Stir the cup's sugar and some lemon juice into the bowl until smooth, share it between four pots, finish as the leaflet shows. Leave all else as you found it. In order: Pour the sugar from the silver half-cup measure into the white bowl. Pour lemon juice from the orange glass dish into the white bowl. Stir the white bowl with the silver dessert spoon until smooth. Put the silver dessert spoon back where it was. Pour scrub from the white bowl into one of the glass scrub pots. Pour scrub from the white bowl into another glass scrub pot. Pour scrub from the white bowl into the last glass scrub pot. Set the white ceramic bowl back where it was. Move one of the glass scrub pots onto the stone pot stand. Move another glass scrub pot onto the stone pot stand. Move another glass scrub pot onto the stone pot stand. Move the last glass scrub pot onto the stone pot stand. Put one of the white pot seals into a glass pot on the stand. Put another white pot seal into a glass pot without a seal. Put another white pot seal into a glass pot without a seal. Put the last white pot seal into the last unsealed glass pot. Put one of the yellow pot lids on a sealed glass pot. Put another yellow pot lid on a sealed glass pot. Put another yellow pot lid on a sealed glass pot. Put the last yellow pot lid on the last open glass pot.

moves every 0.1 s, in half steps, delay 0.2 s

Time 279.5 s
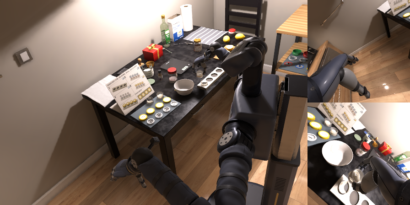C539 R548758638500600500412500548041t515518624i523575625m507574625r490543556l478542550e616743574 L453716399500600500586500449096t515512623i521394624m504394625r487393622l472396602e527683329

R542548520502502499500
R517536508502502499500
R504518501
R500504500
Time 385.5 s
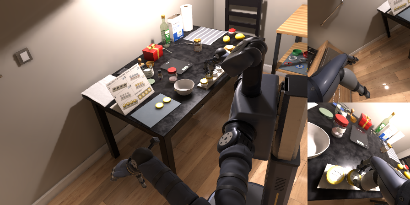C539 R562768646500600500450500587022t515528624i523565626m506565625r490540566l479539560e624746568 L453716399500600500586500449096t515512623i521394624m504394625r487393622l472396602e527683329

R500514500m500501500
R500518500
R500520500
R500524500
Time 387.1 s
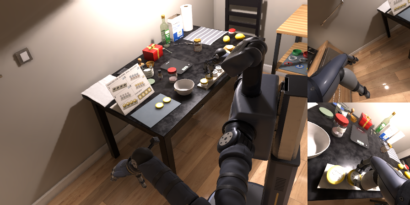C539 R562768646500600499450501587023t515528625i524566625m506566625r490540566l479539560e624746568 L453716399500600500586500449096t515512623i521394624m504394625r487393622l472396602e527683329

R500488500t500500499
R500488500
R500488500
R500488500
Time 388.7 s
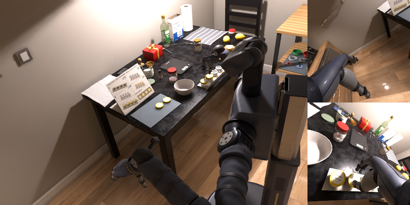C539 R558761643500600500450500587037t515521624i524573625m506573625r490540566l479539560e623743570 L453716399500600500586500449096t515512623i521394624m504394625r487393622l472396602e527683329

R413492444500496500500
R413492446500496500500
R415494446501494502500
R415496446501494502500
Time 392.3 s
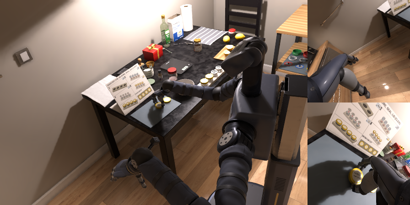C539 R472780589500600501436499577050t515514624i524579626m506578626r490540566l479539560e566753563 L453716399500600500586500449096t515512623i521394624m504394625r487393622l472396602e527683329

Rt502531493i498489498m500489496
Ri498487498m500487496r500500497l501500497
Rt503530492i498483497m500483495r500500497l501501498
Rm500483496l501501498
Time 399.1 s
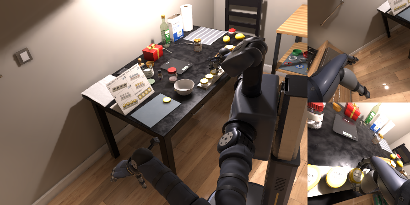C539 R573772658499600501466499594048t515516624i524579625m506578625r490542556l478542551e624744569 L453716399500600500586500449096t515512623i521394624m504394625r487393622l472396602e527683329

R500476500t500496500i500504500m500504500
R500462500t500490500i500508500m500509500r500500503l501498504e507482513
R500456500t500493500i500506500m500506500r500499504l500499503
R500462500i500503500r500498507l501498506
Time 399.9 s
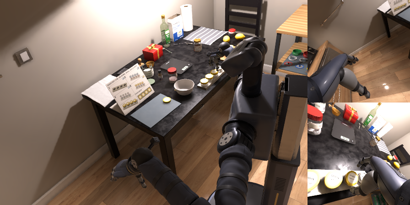C539 R573762658500600501466499594067t515506624i524588625m506588625r490541562l479540557e625740572 L453716399500600500586500449096t515512623i521394624m504394625r487393622l472396602e527683329

Rr500500502
R497498497r500500502
R479498485500498500500
R457498472500494500500r500499501l501499501
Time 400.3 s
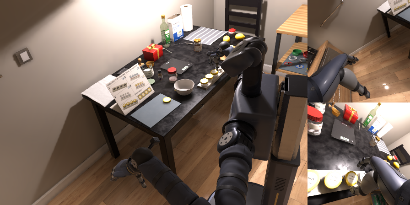C539 R573762658500600501466499594067t515506624i524588625m506588625r490541565l478540559e625740572 L453716399500600500586500449096t515512623i521394624m504394625r487393622l472396602e527683329

R435496459500492500500
R420496449500490500500
R413496444498490501500
R413494444498490501500
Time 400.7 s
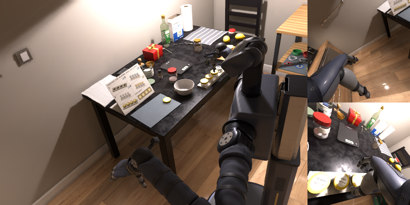C539 R565761652500600501463499593067t515506624i524588625m506588625r490540566l479539560e623741572 L453716399500600500586500449096t515512623i521394624m504394625r487393622l472396602e527683329

R415494446500490500500
R415494444500490500500
R413494444498490501500
R415494446498490501500
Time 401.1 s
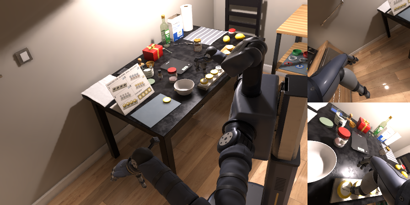C539 R546760640500600501456499590067t515506624i524588625m506588625r490540566l479539560e618741575 L453716399500600500586500449096t515512623i521394624m504394625r487393622l472396602e527683329

R415496446500490500500
R415496444501490502500
R413496444499490502500
R415498444498490501500
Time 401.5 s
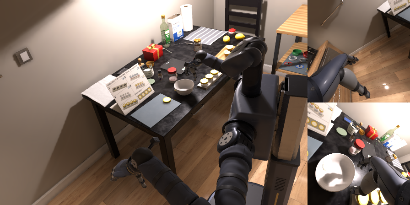C539 R527759628501600500450500586067t515506624i524588625m506588625r490540566l479539560e608741578 L453716399500600500586500449096t515512623i521394624m504394625r487393622l472396602e527683329

R415502446500490500500
R415508446500490500500
R418522447499490502500
R420536449499492502500
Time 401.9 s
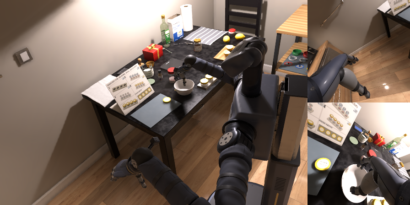C539 R506759615501600500443500582067t515506624i524588625m506588625r490540566l479539560e590743578 L453716399500600500586500449096t515512623i521394624m504394625r487393622l472396602e527683329

R423544450500492500500
R430544454500492500500
R455538471500494500500
R480530487
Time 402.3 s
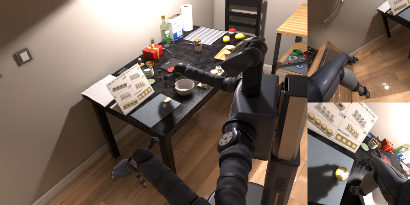C539 R489767604501600500437501578067t515506624i524587625m506588625r490540566l479539560e577748572 L453716399500600500586500449096t515512623i521394624m504394625r487393622l472396602e527683329

R495516497
R502506499501500502500
hold
hold
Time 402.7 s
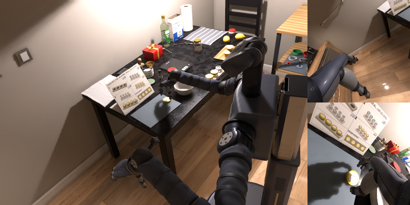C539 R484772601501600500436501577067t515506624i524587625m506588625r490540566l479539560e576749571 L453716399500600500586500449096t515512623i521394624m504394625r487393622l472396602e527683329

R501508502
R499516502
R499526502
R500528500
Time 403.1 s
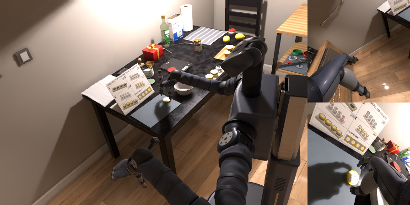C539 R484773601500600500436500577067t515506624i524587625m506588625r490540566l479539560e576749571 L453716399500600500586500449096t515512623i521394624m504394625r487393622l472396602e527683329

R500526500
R500518500
R500510500
hold
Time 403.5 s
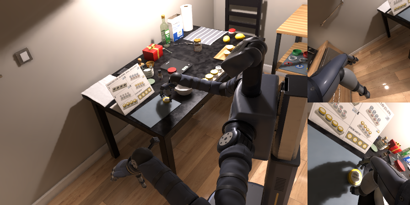C539 R484778602500600500436500577067t515506624i524587625m506588625r490540566l479539560e577751569 L453716399500600500586500449096t515512623i521394624m504394625r487393622l472396602e527683329

hold
hold
Rt500509500i500491500m500492500
Rt500513500i500487500m500488500
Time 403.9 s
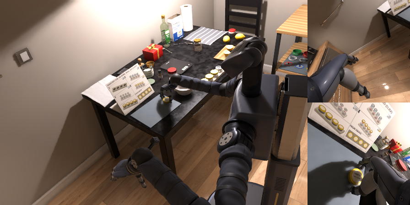C539 R484780602500600500436500577067t515506624i524587625m506588625r490540566l479539560e577751569 L453716399500600500586500449096t515512623i521394624m504394625r487393622l472396602e527683329

Ri500487500m500488500
Rt499500500i499500500m501500500
Rt501511499i499497500m500498499r500500498l500501498
Rt502523496i499492499m500493498r500500497l500500497
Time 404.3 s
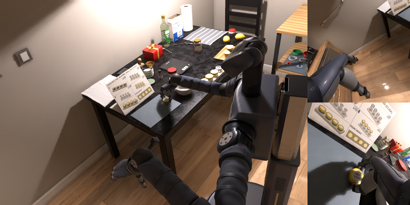C539 R484779602500600500436500577050t515514625i524578625m506578625r490540566l479539560e577751569 L453716399500600500586500449096t515512623i521394624m504394625r487393622l472396602e527683329

Rt503530493i499486497m499487496l501500497
Ri499485497r500500497l501500497
Rt502529493i498481497m500483496r500500497
Rl500500498
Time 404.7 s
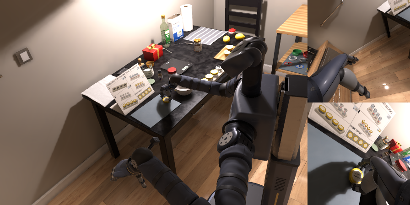C539 R484779602500600500436500577048t515517624i524579625m506579625r490540564l479539557e577751569 L453716399500600500586500449096t515512623i521394624m504394625r487393622l472396602e527683329

Ri498482497m500484496r500500497l500500498
Rt502530492m500485496l500500498
R502490501
R505470503r500501497l500501498
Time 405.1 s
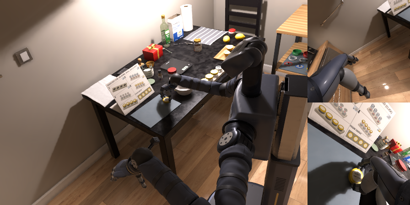C539 R484779602500600500436500577047t515516624i524578625m506578625r490540561l479539555e577751569 L453716399500600500586500449096t515512623i521394624m504394625r487393622l472396602e527683329

R518448512
R538430527500502500500e523472531
R553424538500504500500e534466536
R561428544r499501499l500501499
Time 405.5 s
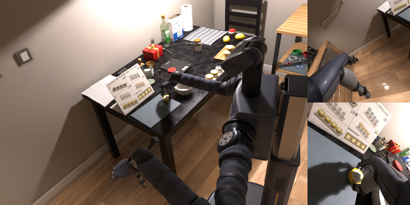C539 R486774603500600500436500577047t515516624i524578625m506578625r490540558l479540552e578750571 L452716399500600500586500449096t515512623i521394624m504394625r487393622l472396602e527683329

R570450548500502500500
R579476556500504500500
R584492561499504498500r500502499l500501500
R587498562499504498500
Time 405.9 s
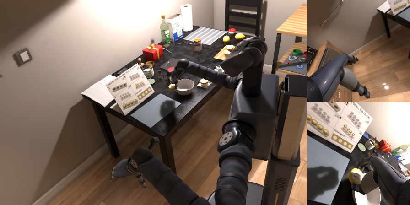C539 R499759612499600501438499578047t515516624i524578625m506578625r490541557l478541551e587743578 L453716399500600500586500449096t515512623i521394624m504394625r487393622l472396602e527683329

R589500561500506500500
R586500560500506500500
R586500560500504500500
R587502562500504500500
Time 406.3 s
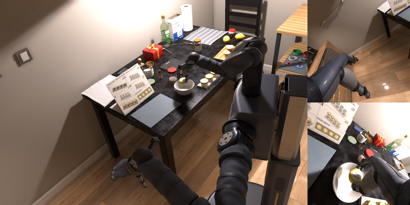C539 R518758625500600500440500580047t515516624i524578625m506578625r490543556l478542551e604739580 L453716399500600500586500449096t515512623i521394624m504394625r487393622l472396602e527683329

R587504562499504498500
R587504562499504498500
R586506560500506500500
R586508560
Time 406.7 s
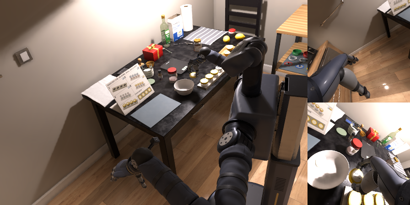C539 R537759638500600500443500582047t515516624i524578625m506578625r490543556l478542551e615737578 L453716399500600500586500449096t515512623i521394624m504394625r487393622l472396602e527683329

R586508560501504498500
R586506560501506498500
R587506562
R587506562500504500500
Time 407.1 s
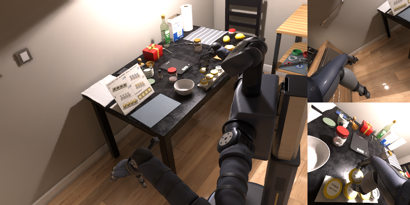C539 R558760653500600500446500584047t515516624i524578625m506578625r490543556l478542551e622736576 L453716399500600500586500449096t515512623i521394624m504394625r487393622l472396602e527683329

R584510561500506500500
R581518557
R566524545501504498500
R535528524
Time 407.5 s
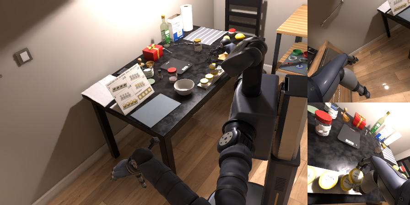C539 R575762664499600499449500586047t515516624i524578625m506578625r490543556l478542551e624734577 L453716399500600500586500449096t515512623i521394624m504394625r487393622l472396602e527683329

R510522508
R502512501
R500502500
hold
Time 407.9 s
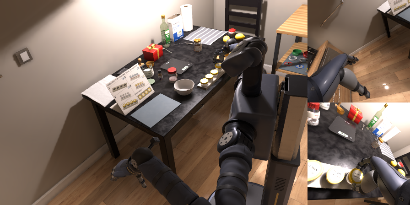C539 R584767671500600500450500587047t515516624i524578625m506578625r490543556l478542551e623733577 L453716399500600500586500449096t515512623i521394624m504394625r487393622l472396602e527683329

hold
R495500503493500498500
R493500506488500493500t504530492
R494500508485500491500
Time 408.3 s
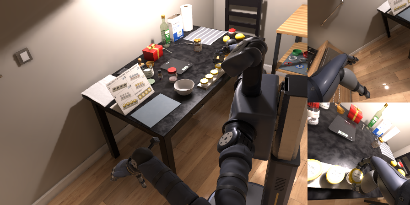C539 R584768671501600499450501587047t515516624i524578625m506578625r490543556l478542551e623732578 L453716399500600500586500449096t515512623i521394624m504394625r487393622l472396602e527683329

R497506505485500491500
R501508504488500493500
R501508502
R501506496498500499500
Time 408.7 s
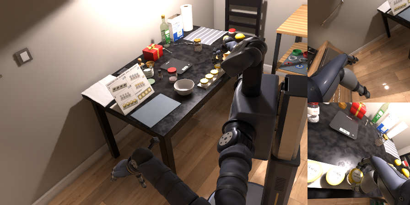C539 R583769672507599488451513586047t517516624i524578625m506578625r490543556l478542551e618726583 L453716399500600500586500449096t515512623i521394624m504394625r487393622l472396602e527683329

R506506490500500500500
R506504490510500506500
R502502493517500510500t501530492
R501502498517500510500
